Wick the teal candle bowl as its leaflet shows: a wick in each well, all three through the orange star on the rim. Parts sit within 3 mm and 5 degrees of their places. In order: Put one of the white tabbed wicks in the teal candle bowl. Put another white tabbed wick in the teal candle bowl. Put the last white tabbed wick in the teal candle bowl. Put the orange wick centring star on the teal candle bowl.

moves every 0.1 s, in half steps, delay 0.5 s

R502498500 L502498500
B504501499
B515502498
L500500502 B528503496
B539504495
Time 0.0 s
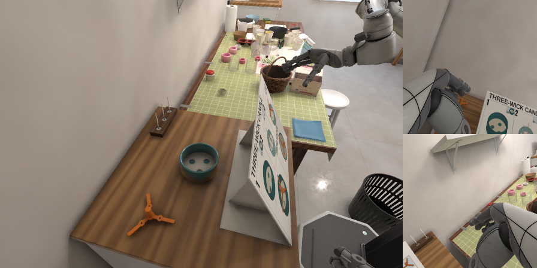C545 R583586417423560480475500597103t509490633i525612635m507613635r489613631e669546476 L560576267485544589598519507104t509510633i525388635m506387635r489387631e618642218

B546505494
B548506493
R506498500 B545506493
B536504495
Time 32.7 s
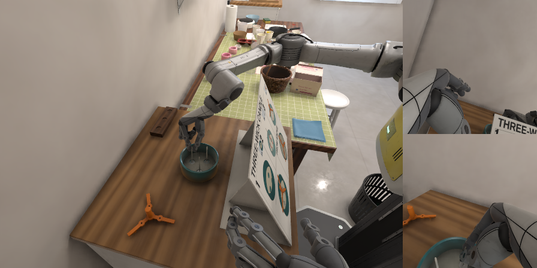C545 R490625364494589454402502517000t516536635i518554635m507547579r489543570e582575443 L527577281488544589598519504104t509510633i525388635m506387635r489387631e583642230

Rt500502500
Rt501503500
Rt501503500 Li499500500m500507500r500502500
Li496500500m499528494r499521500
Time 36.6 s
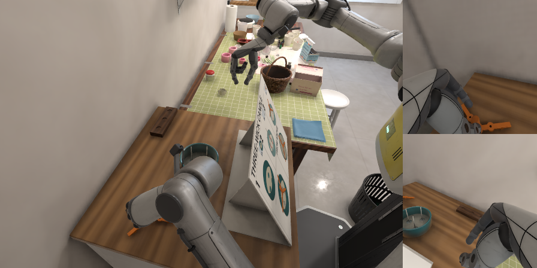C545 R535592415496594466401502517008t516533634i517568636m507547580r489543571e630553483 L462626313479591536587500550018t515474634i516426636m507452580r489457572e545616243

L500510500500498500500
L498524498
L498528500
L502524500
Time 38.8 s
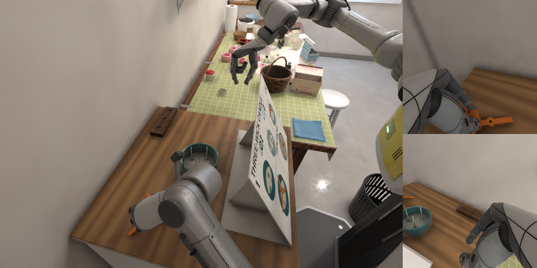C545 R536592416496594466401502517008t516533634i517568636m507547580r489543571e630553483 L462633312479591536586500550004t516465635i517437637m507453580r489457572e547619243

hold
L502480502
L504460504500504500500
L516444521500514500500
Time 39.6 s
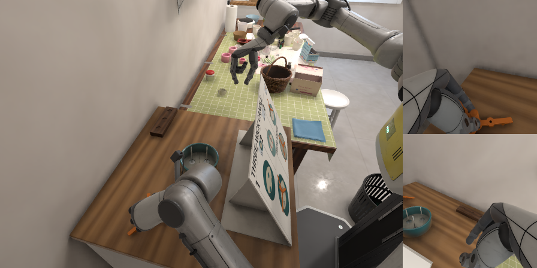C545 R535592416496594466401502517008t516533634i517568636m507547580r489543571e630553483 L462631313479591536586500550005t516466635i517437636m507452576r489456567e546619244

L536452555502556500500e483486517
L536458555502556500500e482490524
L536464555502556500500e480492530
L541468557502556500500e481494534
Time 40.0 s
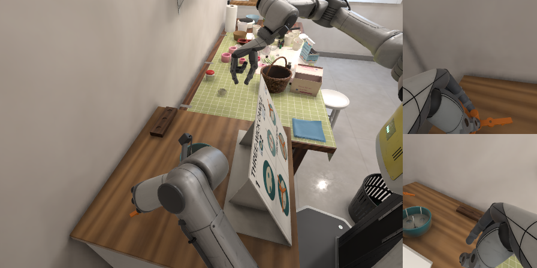C545 R536592416496594466401502517008t516533634i517568636m507547580r489543571e630553483 L467619320486591539594500533005t516466635i517437636m507452575r489456567e543614244

L543474561502556500500e479496542
L549482566502554498500e478500550
L556490570502554498500e480504556
L556502568502546500500e484510555
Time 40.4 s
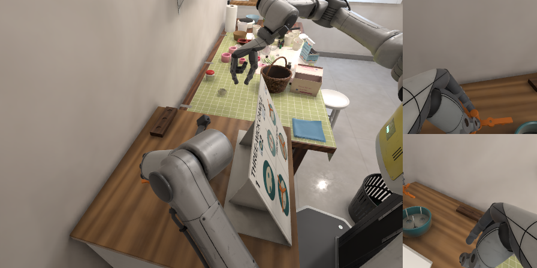C545 R536592416496594466401502517008t516533634i517568636m507547580r489543571e630553483 L475609333503591541600500492005t516466635i517437636m507452575r489456567e539610247

L551512560500536500500e492516549
L533520540500522500500e499518532
L518524519502510500500
L508516503
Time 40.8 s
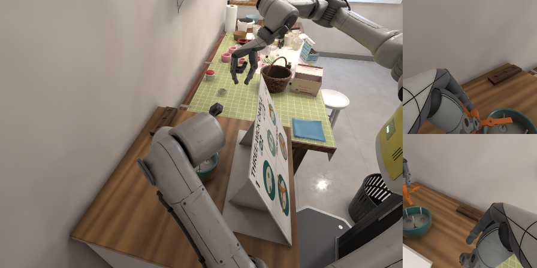C545 R536592416496594466401502517008t516533634i517568636m507547580r489543571e630553483 L485604346520591536588500453005t516466635i517437636m507452575r489456566e535609255

hold
hold
hold
L500506502500498498500
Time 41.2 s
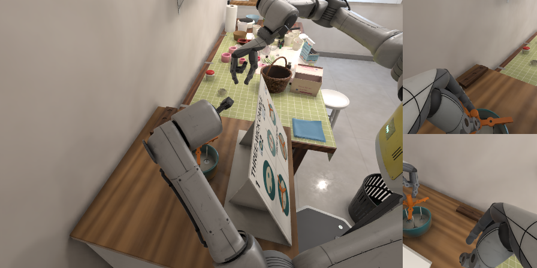C545 R536592416496594466401502517008t516533634i517568636m507547580r489543571e630553483 L495606358529591529572500431005t516466635i517437636m507452575r489456566e533611264

L498516502498498496500
L498520502
L500520500
L502520500
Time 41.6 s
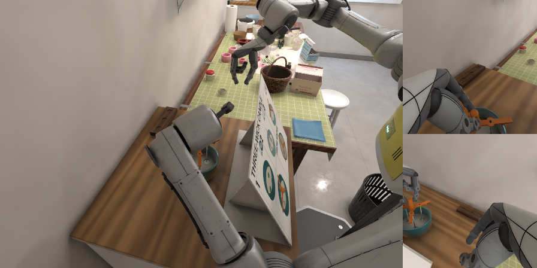C545 R536592416496594466401502517008t516533634i517568636m507547580r489543571e630553483 L496609358529591530571500430005t516466635i517437636m507452575r489456566e534613264

L504520500t500496499i501504499
L502520500t500496499
L502520500t500496499
L502520500t499496499
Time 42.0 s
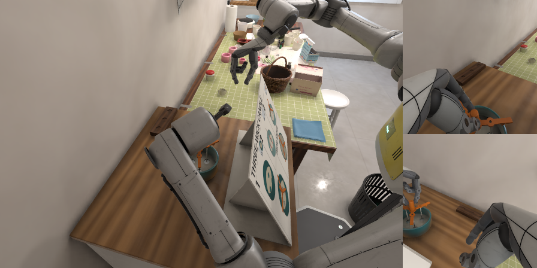C545 R536592416496594466401502517008t516533634i517568636m507547580r489543571e630553484 L495612359531591529572498430005t516466635i517437636m507452575r489456566e534614265

L502518498t499496499
L502510498t499496499
Lt499496499
Lt499496499
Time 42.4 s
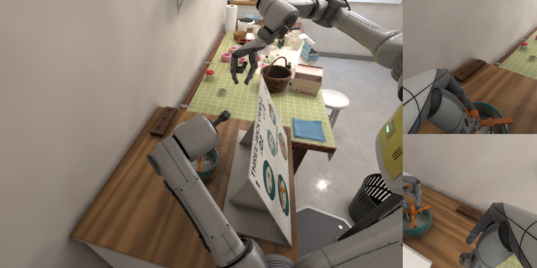C545 R536592416496594466401502517008t516533634i517568636m507547580r489543571e630553484 L495617359531591529572498430005t516466635i517437636m507452575r489456566e536616264

hold
Lt500497499i500503499
Lt500499500i500501500
Lt500501500i500499500
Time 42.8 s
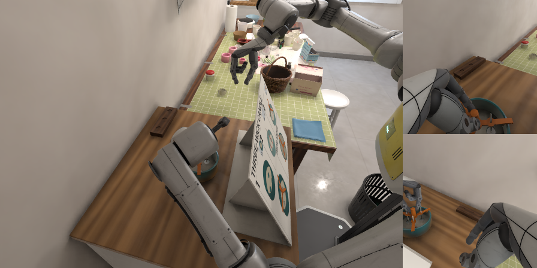C545 R536592416496594466401502517008t516533634i517568636m507547580r489543571e630553484 L495621359531591529572498430005t516466635i517437636m507452575r489456566e537618263

hold
Lt500501500i500499500
Lt500501500i500499500
Lt500503500i500497500
Lt499506500i499492500m500500501r500500501
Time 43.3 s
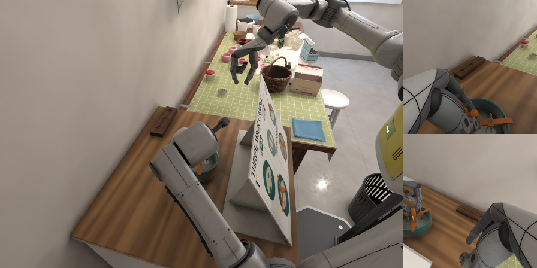C545 R536592416496594466401502517008t516533634i517568636m507547580r489543571e630553483 L495621359531591529572498430005t516466635i517437636m507452575r489456566e537618263

Lt499504499i499492499m500500502r500501503
Lt500501499m500501504r500501504
Li499498500
Lt500499500m500500502r500500502
Lm500500501
hold
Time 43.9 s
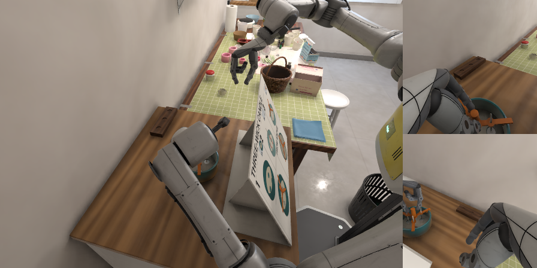C545 R536592416496594466401502517008t516533634i517568636m507547580r489543571e630553483 L495621359531591529572498430013t515471635i517431636m507452576r489456567e537618263

hold
L504480500
L504460498e489486511
L505446486502500500500
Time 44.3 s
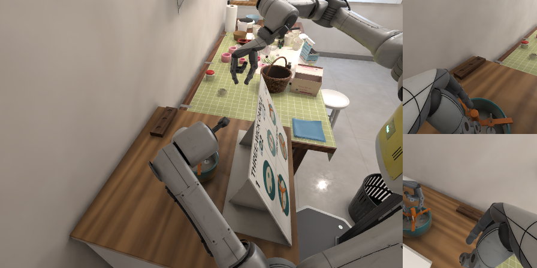C545 R536592416496594466401502517008t516533634i517568636m507547580r489543571e630553483 L495621359531591529572498430014t515471634i516428636m507453579r489457571e537618263

L510440469504500498500
L515434441506498494500
L519432416509498489500e510484449
L524432400513500487500e518492444
L526434394515500485500e524494442
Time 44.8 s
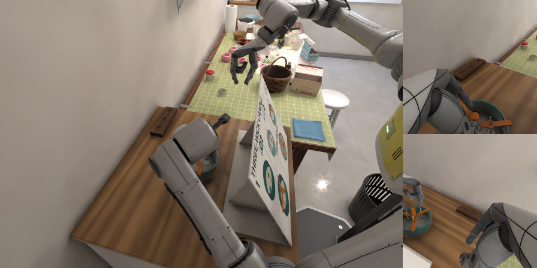C545 R535592416496594466401502517008t516533634i517568636m507547580r489543571e630553483 L495617358531591529572499430014t515471634i516428636m507453580r489456571e536616263

L525444404515500483500e524494448
L522452418513502485500e519494460
L515464441509502489500e512496475
L509476461
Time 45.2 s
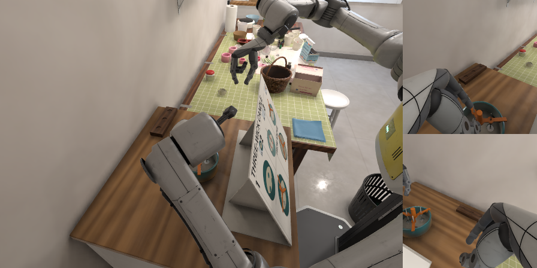C545 R536592416496594466401502517008t516533634i517568636m507547580r489543571e630553484 L498603347534588534573499431014t515471634i516428636m507453580r489456571e537612256

L505490482502500496500
L504496496
hold
hold
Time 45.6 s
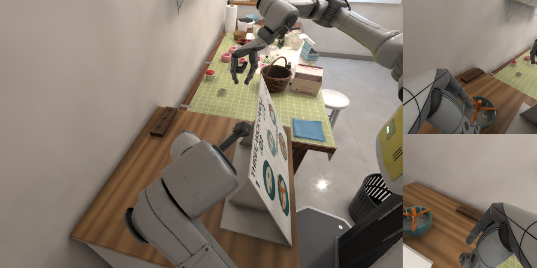C545 R536592415496594466401502517008t516533634i517568636m507547580r489543571e630553484 L503590327542579544573499431014t515471634i516428636m507453580r489456571e542611243

hold
hold
hold
hold
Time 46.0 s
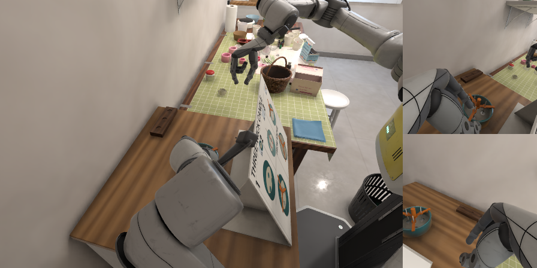C545 R535592416496594466401502517008t516533634i517568636m507547580r489543571e630553483 L504587321545577546573499431014t515471634i516428636m507453580r489456571e543610241

hold
hold
hold
hold
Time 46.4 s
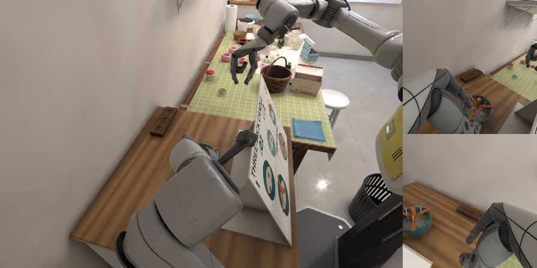C545 R535592415496594466401502517008t516533634i517568636m507547580r489543571e630553483 L504587321545577546573498431014t515471634i516428636m507453580r489456571e543610241

hold
hold
hold
hold
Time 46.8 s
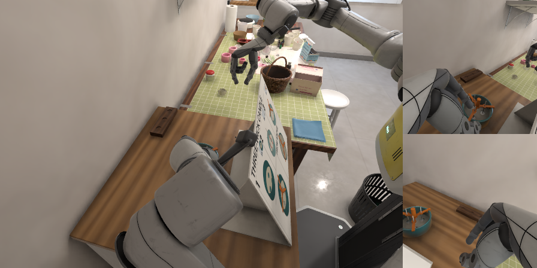C545 R535592415496594466401502517008t516533634i517568636m507547580r489543571e630553483 L504587321545577545573498431014t515471634i516428636m507453580r489456571e543610241

done
